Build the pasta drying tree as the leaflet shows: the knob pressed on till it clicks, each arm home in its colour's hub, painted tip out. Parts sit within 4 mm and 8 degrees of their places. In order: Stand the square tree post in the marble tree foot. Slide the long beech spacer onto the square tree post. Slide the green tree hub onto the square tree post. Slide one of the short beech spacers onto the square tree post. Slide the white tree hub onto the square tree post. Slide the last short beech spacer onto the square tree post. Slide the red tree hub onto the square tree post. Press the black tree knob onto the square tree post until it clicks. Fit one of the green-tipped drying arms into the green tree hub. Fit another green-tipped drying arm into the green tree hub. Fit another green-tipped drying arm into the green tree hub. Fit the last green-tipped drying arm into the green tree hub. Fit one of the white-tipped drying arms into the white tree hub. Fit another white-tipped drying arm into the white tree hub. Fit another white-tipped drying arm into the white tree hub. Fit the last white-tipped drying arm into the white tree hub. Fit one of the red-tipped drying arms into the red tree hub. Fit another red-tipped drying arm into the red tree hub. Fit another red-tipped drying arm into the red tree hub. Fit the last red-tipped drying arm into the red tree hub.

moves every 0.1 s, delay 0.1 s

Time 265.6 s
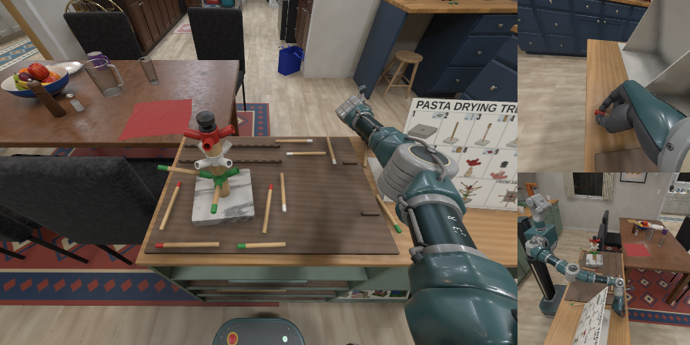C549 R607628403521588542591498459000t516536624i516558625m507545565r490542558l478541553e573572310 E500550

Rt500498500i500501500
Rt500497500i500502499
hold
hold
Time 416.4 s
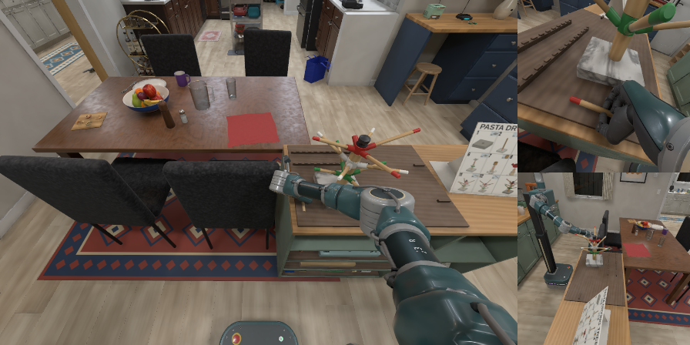C549 R546678373503594534600499493000t518535605i519556607m507544570r490540563l479539557e567595303 E500550

Rm500500497r500500497l500500498
R499499499t500503499i500496499m500500497l500500498
R499495499t500504498i501495498m500500497r500501498l500500498
R499488498t500505497i501495497m500500497r500501498l500501498
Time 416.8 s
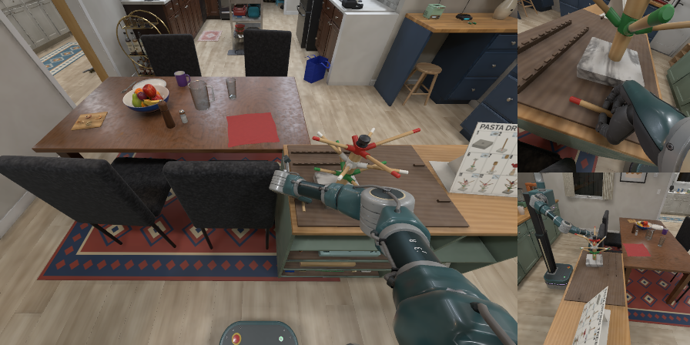C549 R546678373503594534600499493001t518534606i518556608m507544566r490540559l479540554e567595303 E500550

R500477495t500504498
R500470488t500503499i500497498m500501498r499501498e519484500
R499464473m500501500l500501500e527482497
R498461459i501496498r499502499e533482492
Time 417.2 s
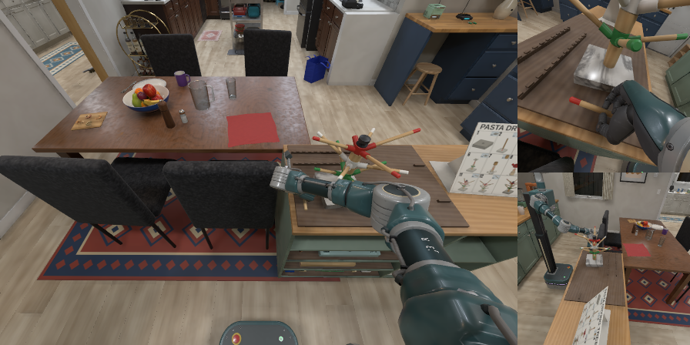C549 R546669369503594535600499493001t517534606i519556608m507544564r490541557l479541552e572592302 E500550

R498463451t501504498l500501499
R499468453t501505497i501495497m500500499
R499480468t501506497i501494497r500501499
R499492486t501507497i501493497
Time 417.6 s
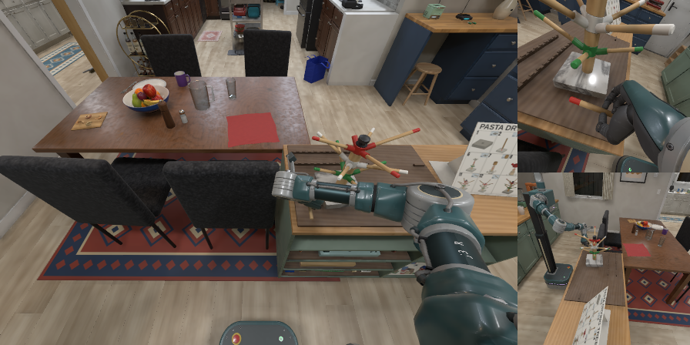C549 R545655352503594535600499493001t518535606i519556608m507545564r490543557l478542551e585586298 E500550

hold
Rt501505498i501495498
Rt500502499i500497499
Rm500500501r500499501l500500501
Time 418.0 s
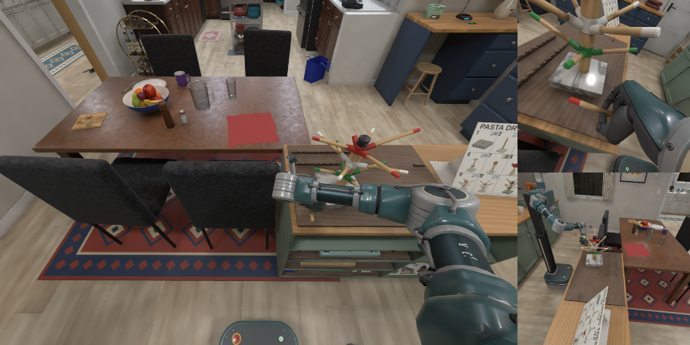C549 R545655350503594534600499493001t518534606i519556608m507545563r490543556l478542551e586585297 E500550

Ri501497498
Rm500500502l501499501
R499500498
hold
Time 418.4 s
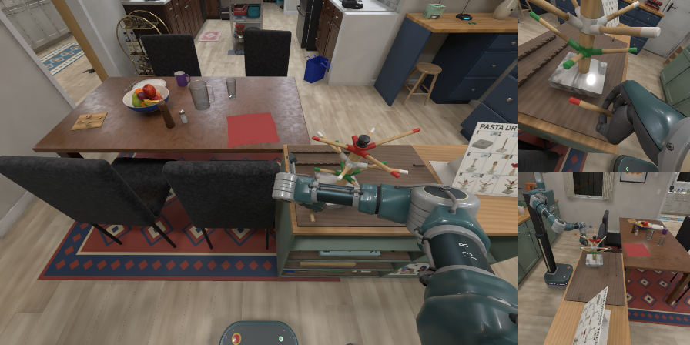C549 R545655350503594534600499493001t518534606i519556608m507545564r490542557l478541552e586586297 E500550

hold
hold
R489484514498499502500
R478469529496499505500e485485517
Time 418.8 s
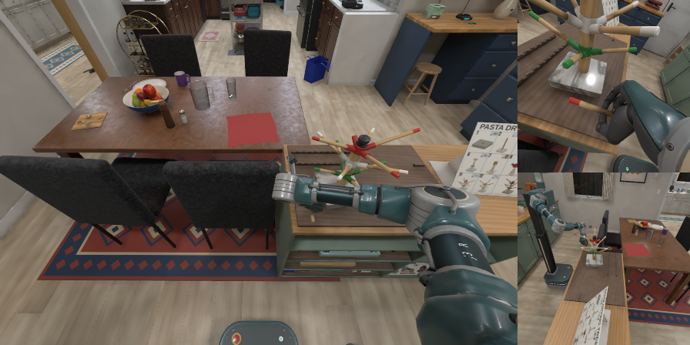C549 R545655350503594534600499493001t518534606i519556608m507545565r490542557l479541552e586586297 E500550

R470458540495498507500t500503499e480479522
R469459540495498509500e479479521
R470458539495498511500t501504498i501496497m500500499
R471457539496498512500t501505498i501495497r500501499l500501499
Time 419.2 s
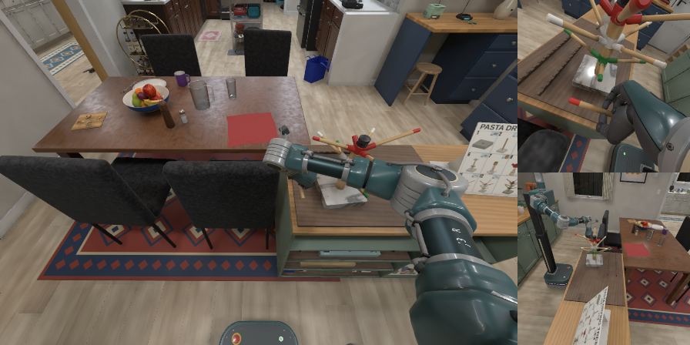C549 R534639365492596528599510495001t517534606i519556608m507545565r490542557l479541552e579579304 E500550

R472458538498497514500t501506497i501494497m500500498
R472458539500497515500t501507497
R475459539502497515500i501493496
R479458540504497515500r500500499e483480510
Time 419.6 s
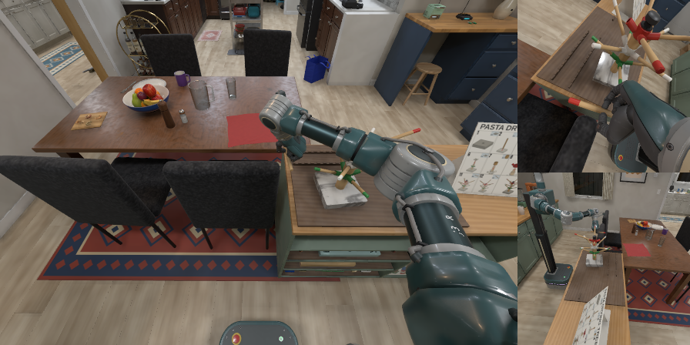C549 R522622381473593524596528498001t518535606i519556608m507545563r490543557l478542551e571572311 E500550

R493459541507496515500t501508496i501492496
R509459542509497515500
R529466539510497514500
R542472535512498513500
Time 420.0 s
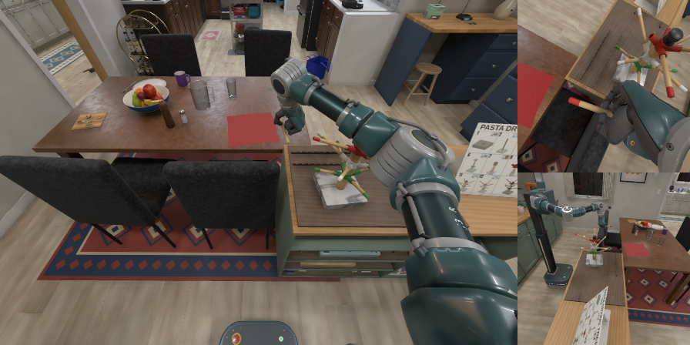C549 R521606398453583530588547506000t518535606i519556608m507545563r490543556l478542551e568565313 E500550

R553479529513498511500
R556483525514499509500e530501486
R558487521514499508500e530500485
R558490519514500507500
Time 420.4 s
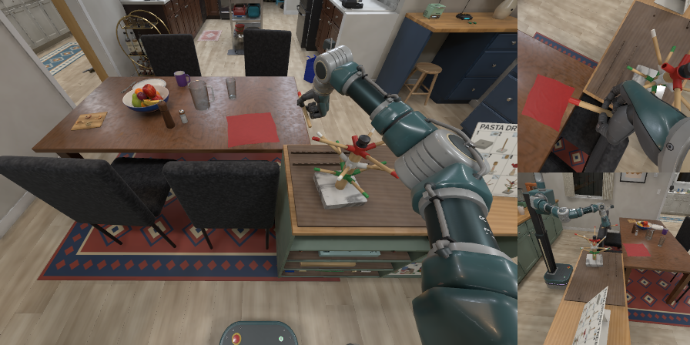C549 R541597411441569541580558518000t518535606i519556608m507545563r490543556l478542551e577564309 E500550

R560496512513500506500
R561503506512500504500
R559510497511500503500
R554514491509501503500t501506498i500495498
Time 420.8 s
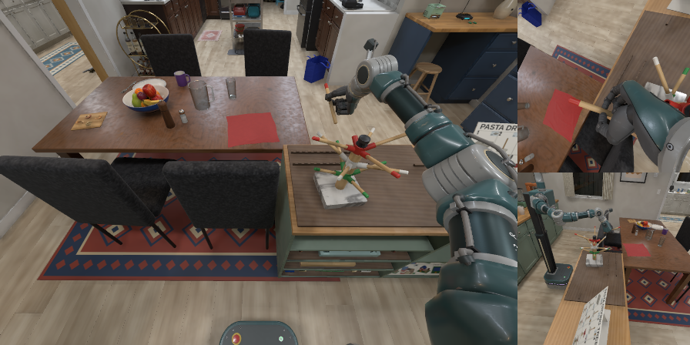C549 R565596416435556551575560529000t518535606i519556608m507545563r490543556l478542551e588566302 E500550

R540516484506501502500t501503499i500497499
R525513481504500501500m500500501r500500501
R510508486l500499501
Rt501504498m500500502
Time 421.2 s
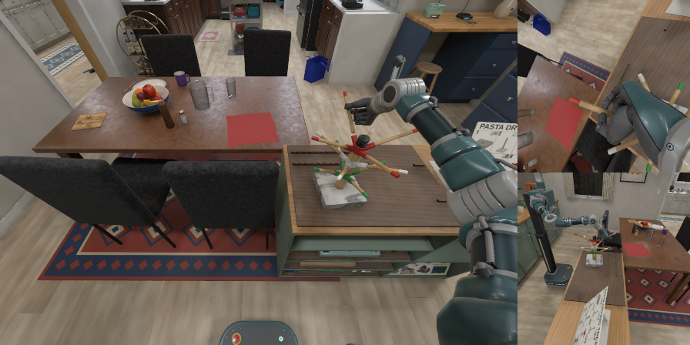C549 R579602411434550556573560533001t518534606i519556608m507545563r490543556l478542551e598572292 E500550

hold
hold
R499499498
R498500498499500500500
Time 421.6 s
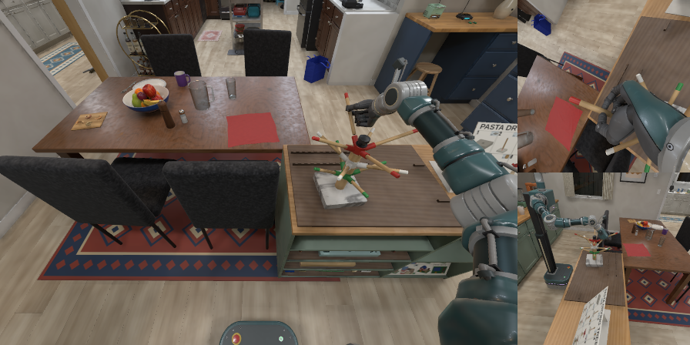C549 R580603410434550556573560533001t518534606i519556608m507545565r490543557l478541552e599572291 E500550

R496501498497499499500
R495502498497499499500
R497502495
R499502493
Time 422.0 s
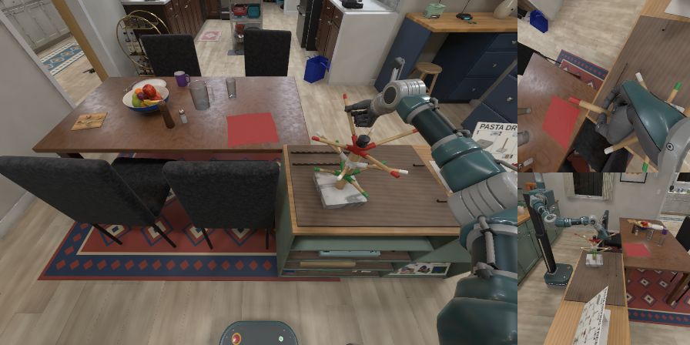C549 R579604410434552553573560532001t518534606i519556608m507545565r490543557l478541552e598572292 E500550

R500501492
R499501493e504497497
Re502497499
hold
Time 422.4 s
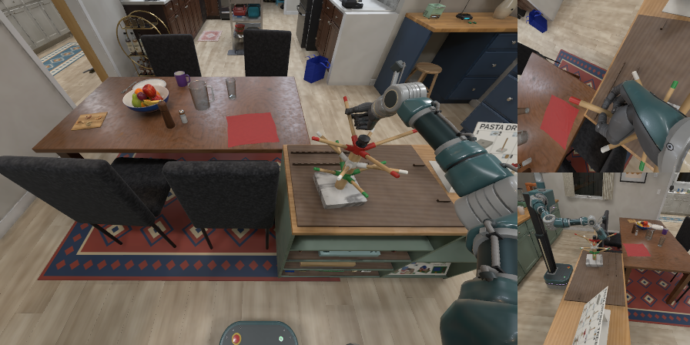C549 R579605408434552553573560532001t518534606i519556608m507545565r490543557l478541552e600572290 E500550

hold
hold
R500501493
R500504488500499499500
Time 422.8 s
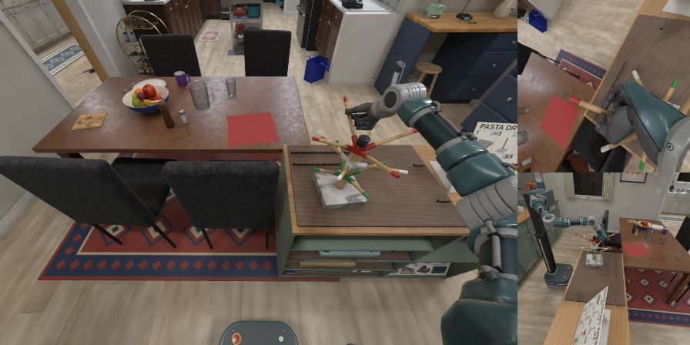C549 R579605408434552553573560532001t518534606i519556608m507545565r490543557l478541552e601572289 E500550

R501505485
R500505486
R499502491
hold
